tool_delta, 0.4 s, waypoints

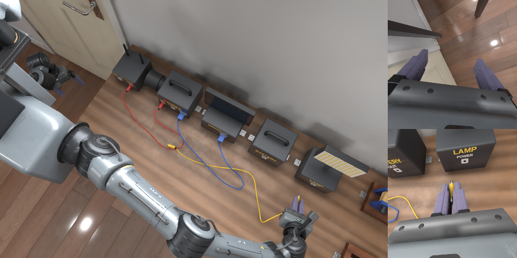R 353 1144 70, 32 64 69, 90 1 -43, 11. L -562 1333 590, 30 94 -13, -89 23 -40, 94. Base. Camera 2110, -1 96 28, 100 1 0

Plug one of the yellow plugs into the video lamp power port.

R506534552492501505489 L500500500
